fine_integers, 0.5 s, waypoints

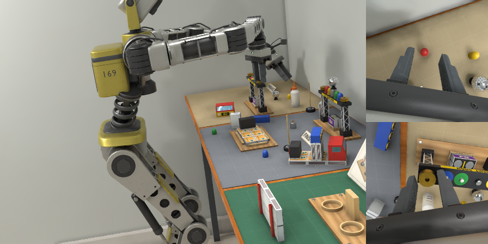R 481 64 139, 0 0 -100, -35 94 0, 32. L 663 320 69, 48 -32 -82, -55 -83 0, 40. Base. Camera 73 -1685 542, 5 96 -29, 99 -9 -14
48110,6398,13921,-5537,30888,-7,3169,66306,31972,6924,27165,-8141,8600,3959,0,0,0

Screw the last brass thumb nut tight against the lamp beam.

48105,6425,13655,-7943,30358,-2,3169,66310,31972,6923,27165,-8141,8599,3959,0,0,-4
